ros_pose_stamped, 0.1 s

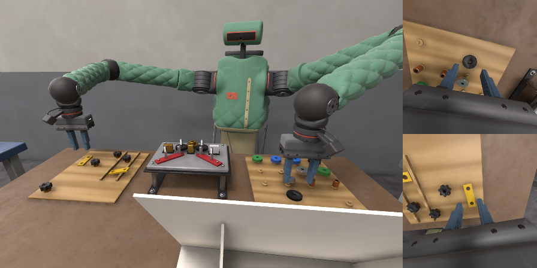R 779 -546 65, 0 0 -100, 24 -97 0, 32. L 816 195 64, 0 0 -100, 14 -99 0, 49. Camera 1300 44 376, -90 -22 -38, -23 97 -1
right_pose: {position: {x: 0.7794, y: -0.5460, z: 0.0648}, orientation: {x: -0.993, y: -0.122, z: 0.001, w: 0.001}}
right_gripper: {position: 0.0321}
left_pose: {position: {x: 0.8164, y: 0.1950, z: 0.0641}, orientation: {x: 0.998, y: 0.071, z: -0.001, w: 0.000}}
left_gripper: {position: 0.0489}

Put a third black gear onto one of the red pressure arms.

right_pose: {position: {x: 0.7795, y: -0.5455, z: 0.0651}, orientation: {x: -0.992, y: -0.123, z: 0.000, w: 0.000}}
left_pose: {position: {x: 0.8163, y: 0.1954, z: 0.0607}, orientation: {x: 0.998, y: 0.068, z: -0.001, w: 0.001}}
